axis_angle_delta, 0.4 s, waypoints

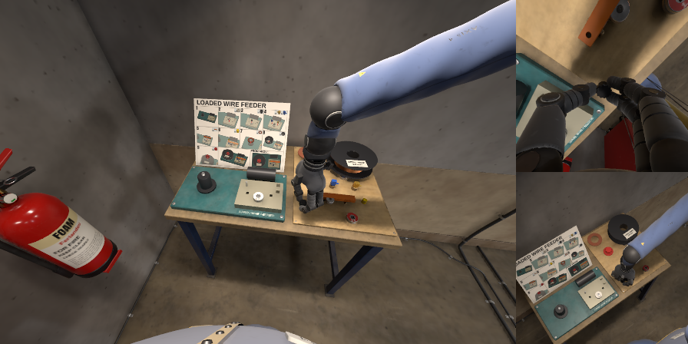R 559 -90 60, 0 0 -100, -83 -56 0, 15, tips 0 -20 176, 15 17 178, -15 18 178. Camera 136 7 613, 70 11 -71, 15 -99 0

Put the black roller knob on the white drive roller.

position: 0.0 7.0 3.0; rotation: 0.00 0.00 1.00 46.3; gripper: 0.0; thumb: 0.0 1.3 -0.5; index: 0.0 -0.8 -0.3; middle: 0.0 -1.2 -0.4
